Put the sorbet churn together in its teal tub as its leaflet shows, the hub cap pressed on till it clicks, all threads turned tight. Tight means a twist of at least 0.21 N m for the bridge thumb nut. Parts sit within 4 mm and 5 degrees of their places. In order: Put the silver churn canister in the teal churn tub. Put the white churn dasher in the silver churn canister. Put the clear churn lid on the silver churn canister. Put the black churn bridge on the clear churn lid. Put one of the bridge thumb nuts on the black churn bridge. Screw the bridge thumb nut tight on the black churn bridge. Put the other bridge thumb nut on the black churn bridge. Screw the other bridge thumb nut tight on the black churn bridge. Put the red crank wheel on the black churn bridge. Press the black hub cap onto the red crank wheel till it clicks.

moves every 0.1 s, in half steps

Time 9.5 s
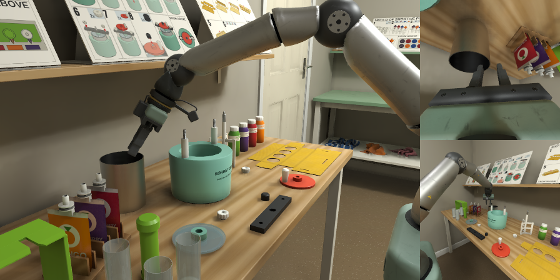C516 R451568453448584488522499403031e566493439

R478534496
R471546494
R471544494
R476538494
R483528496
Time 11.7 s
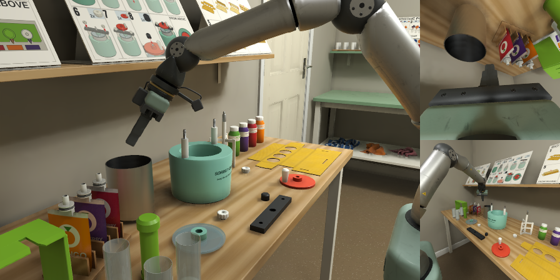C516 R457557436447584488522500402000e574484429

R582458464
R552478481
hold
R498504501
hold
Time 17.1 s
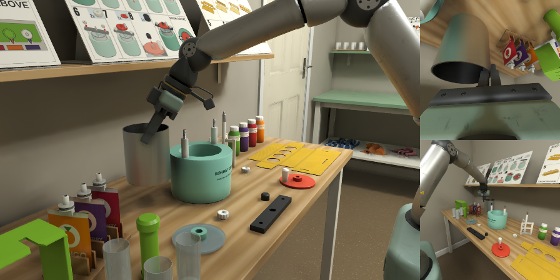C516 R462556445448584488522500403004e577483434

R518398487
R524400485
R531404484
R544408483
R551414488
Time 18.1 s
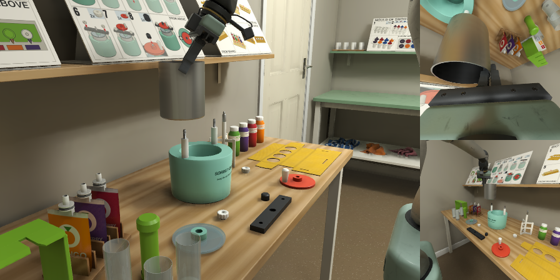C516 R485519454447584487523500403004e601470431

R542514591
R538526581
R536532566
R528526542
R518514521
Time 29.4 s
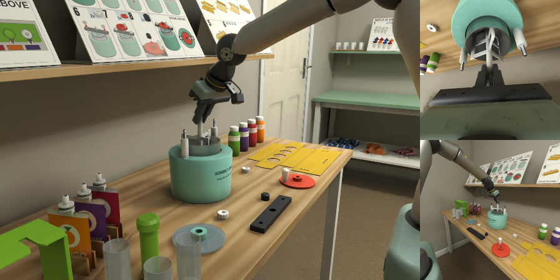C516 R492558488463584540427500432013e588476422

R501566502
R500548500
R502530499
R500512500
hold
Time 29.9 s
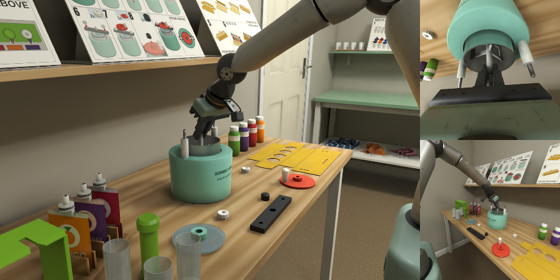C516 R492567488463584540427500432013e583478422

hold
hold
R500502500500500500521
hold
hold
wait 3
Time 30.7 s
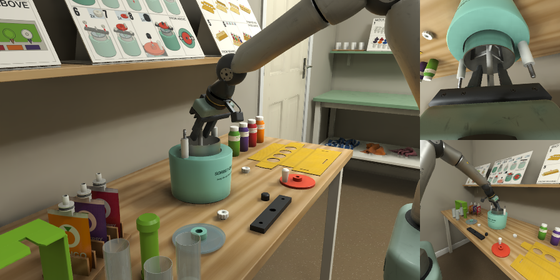C516 R492568488463584540427500432034e583478422

R511478488
R522456476
R531456463
R533474450
R532496427
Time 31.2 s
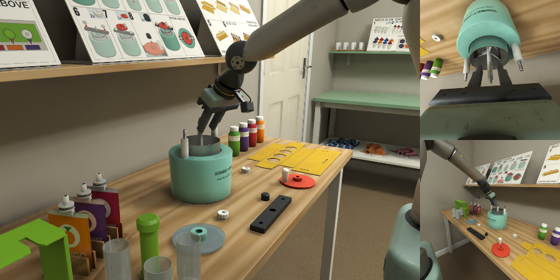C516 R498560480463584540427500432034e593473419

R529514409499500498522
R519530399
R512538400499500498500
R503544400497500497500
R499546401
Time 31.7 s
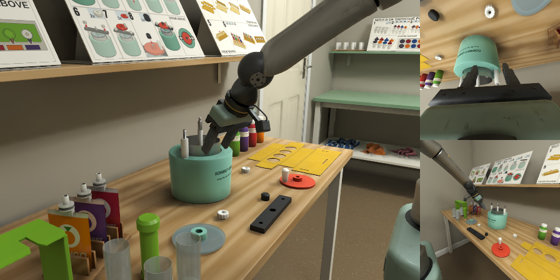C516 R503568453464585539427500432056e599471408

R493550403497500497500
R489554404
R487556408497500497500
R485558410
R485556418497498500500
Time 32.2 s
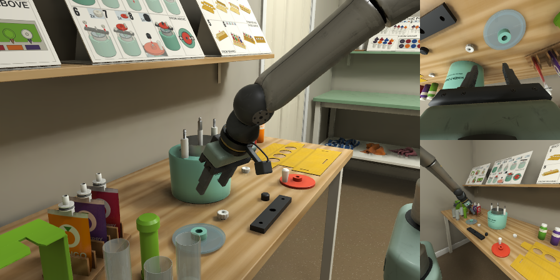C516 R501583427466586538426501432056e592478394

R485554428497498500500
R489540454
R495524476
R499508490
hold
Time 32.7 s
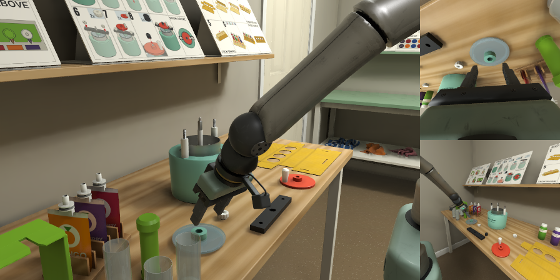C516 R498592416466587536427500432056e588483386

hold
R500500500
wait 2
R492518509
R484536519
R480546523
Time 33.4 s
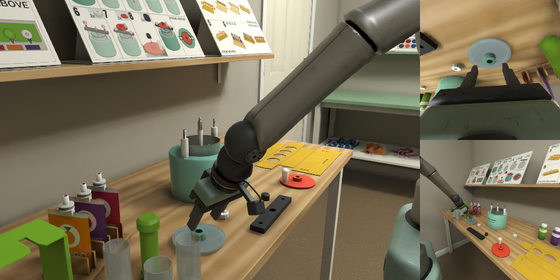C516 R496597418466587536427500432056e584486386

R481546521
R483540517
R489528512
R497514505
R498504501
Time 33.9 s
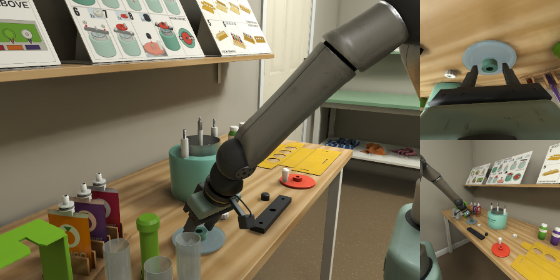C516 R493605421466587536427500432056e577491386

hold
R500500500500500500460
R500500500500500500460
R500500500500500500461
hold
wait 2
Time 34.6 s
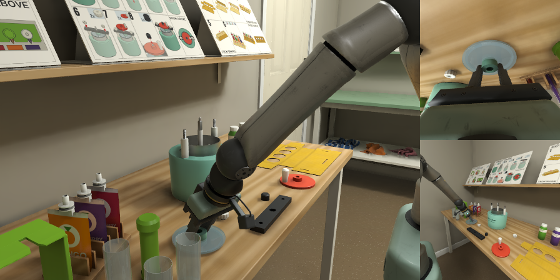C516 R493605421466587536427500432034e577491386

R501472502
R500442506
R501422520
R502412536
R502406546
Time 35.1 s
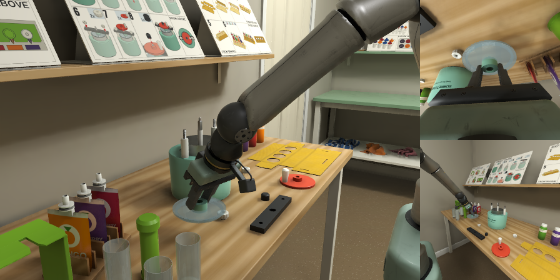C516 R493586427466587536427500432034e584483393

R502406551
R501408557
R503412561
R502416564
R502416564
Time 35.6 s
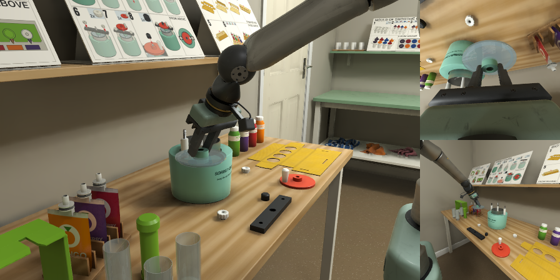C516 R494562443466587536427500431034e594474406

R502420570
R502426575
R501434581
R502442588
R499464596
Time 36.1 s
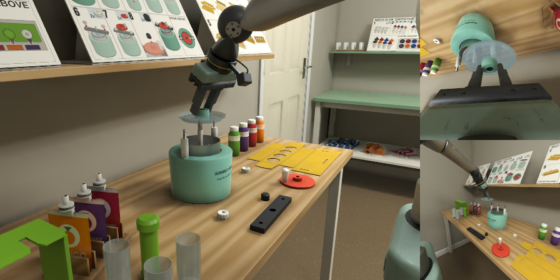C516 R494543466466587536427500431034e598471416

R497484600
R494506595
R494520582
R493518556
R493508532
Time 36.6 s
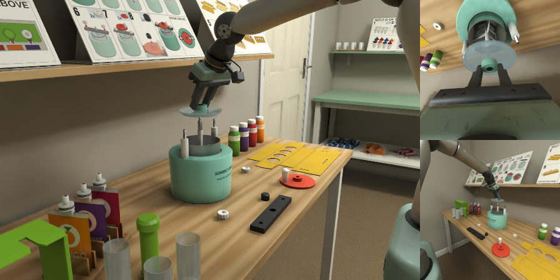C516 R493546486466587536427500431034e590474423

R498502513
R500502503
hold
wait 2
R500502497
R502506496
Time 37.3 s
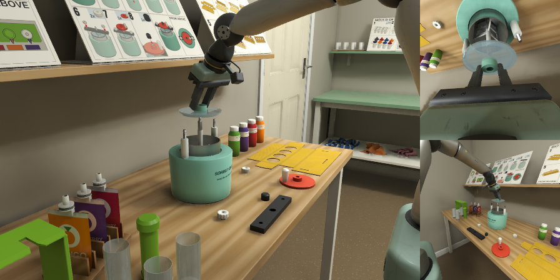C516 R492546488466587536427500432034e589475424

R500516497
R500526500
R500536500
R502542499
R500544500
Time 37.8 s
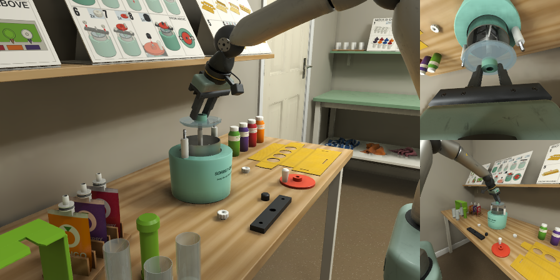C516 R492554487466587536427500432034e587476424

R500546500e482510494
R500544500
R502542499
R501532502
R500522500
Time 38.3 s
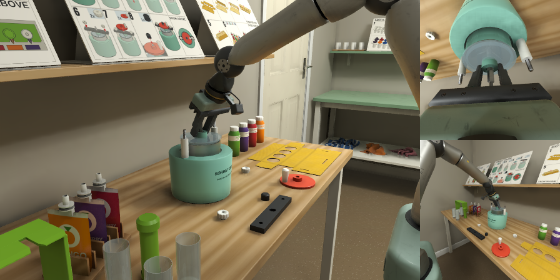C516 R492566488466587536427500432034e583478423

hold
hold
R500502500499500498518
hold
R500500500500500500500
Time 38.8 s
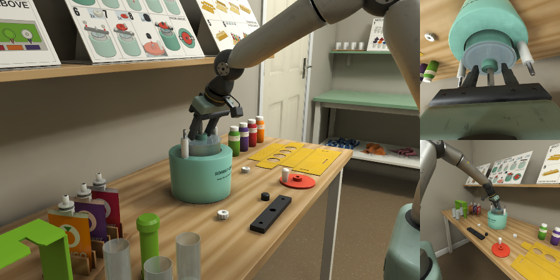C516 R492567488466587536427500432052e583478423

hold
hold
hold
R509476489
R520454477499502498500
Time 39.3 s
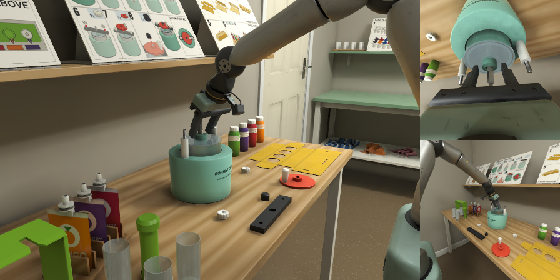C516 R494563486466587536427500432052e584477423

R535448470493510495500
R546460468485522489504
R567480461477534483500
R581502456472542479500
R588524455466550482500
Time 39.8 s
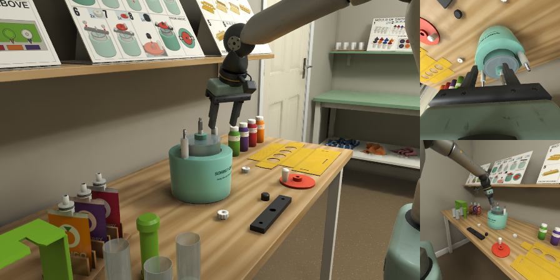C516 R511558476487596525411499455056e594473420

R587540457460554484500
R581550459457554487500
R574554463454554490500
R568558465454556495500
R561564466456556501500
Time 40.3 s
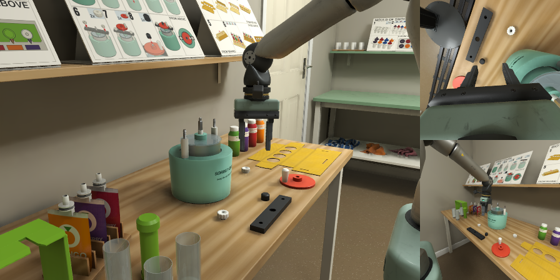C516 R532572465499599487400499507056e596472424

R557570464456554507500
R551574467457552511500e491504523
R541576468462548511500e483510523
R529572470471540512500
R519550479481526509500
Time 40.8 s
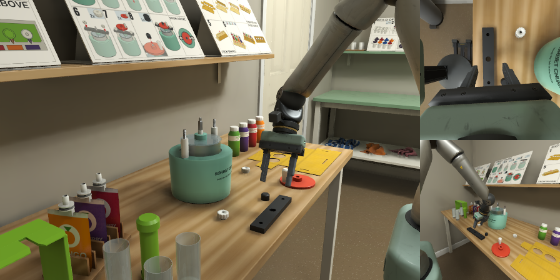C516 R542591457479589460411500546056e594473431

R510528487491514505500
R503512495
R500504497498500501500
hold
hold
hold
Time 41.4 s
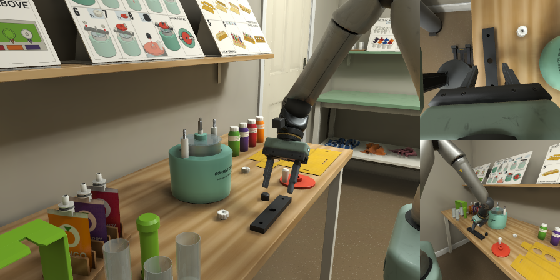C516 R544594455474587458414500552056e592474432

R495518491
R487536482
R483546477
R486546478
R489538481
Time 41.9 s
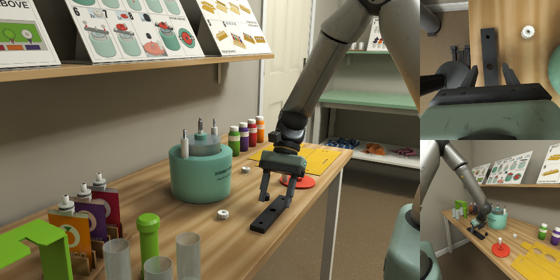C516 R541604450474587457414500552056e585478433

R491526487
R496514493
R499504498
hold
R500500500500500500460
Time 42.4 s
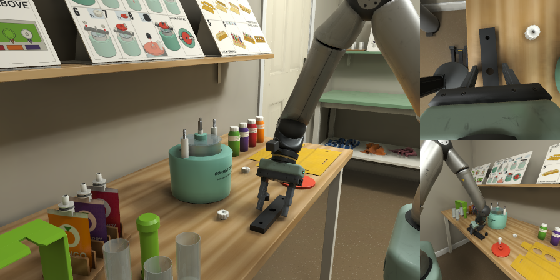C516 R539607449474587458414500552056e582480433

R500500500500500500460
R500500500500500500460
R500500500500500500490
R500500500500500500490
R500500500500500500490
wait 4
R500472500
R497444503
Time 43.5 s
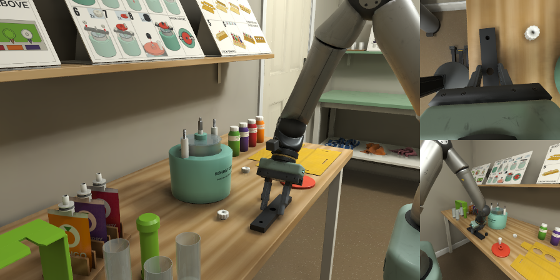C516 R539605449474587458414500552036e584479433

R485424513
R468416525
R457412532
R449414539
R445420540
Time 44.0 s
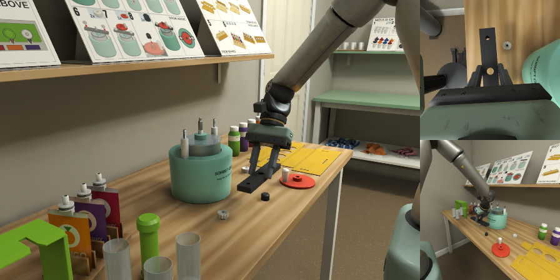C516 R530582456474587458414500552036e593473430

R443422541e484506500
R440424544
R439426545
R437428546
R436430545
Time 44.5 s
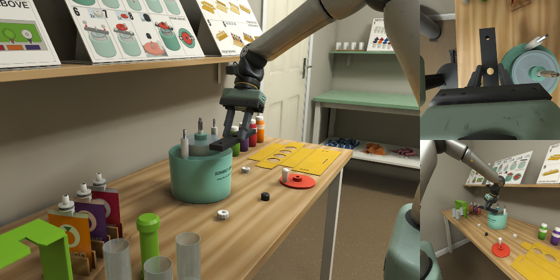C516 R514561468475587458414500552036e587476432

R433436548500502500500
R431442552
R432462553
R441484551
R459498538
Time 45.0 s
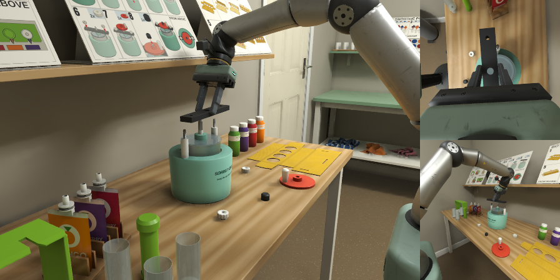C516 R496548481475587458415501552036e573487442

R478502524
R491500511
hold
hold
hold
hold
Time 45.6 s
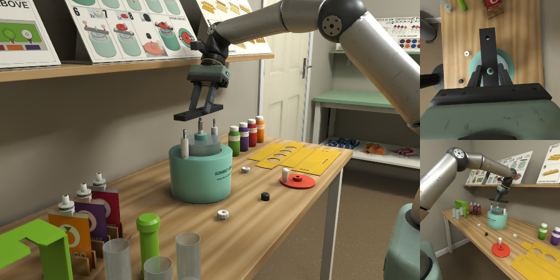C516 R493549485474587458415500552036e571490445

R500502500500502500500
R500506500
R500516500
R500526500
R502530499e492506494
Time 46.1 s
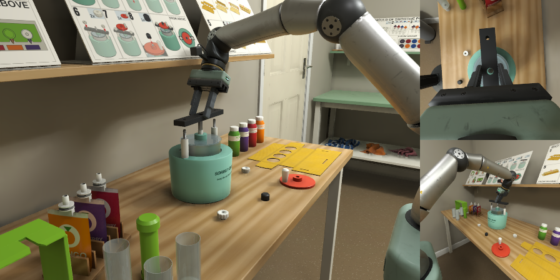C516 R493553485474587458415500553036e571491445

R500530500
R500530500
R501530502
R500524500
R500520500
